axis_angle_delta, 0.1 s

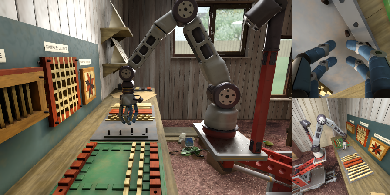R 756 -24 925, 0 1 -100, 54 84 1, 18, tips 18 -17 147, 18 17 147, -18 17 146, -18 -17 146. Camera 657 808 1245, 1 -97 -23, -100 -1 0

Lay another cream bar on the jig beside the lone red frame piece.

position: 0.8 -5.6 0.0; rotation: -0.05 0.00 1.00 10.5; gripper: 1.8; thumb: 0.0 0.1 0.0; index: 0.0 0.0 0.0; middle: 0.0 0.0 0.0; ring: 0.0 0.0 0.0
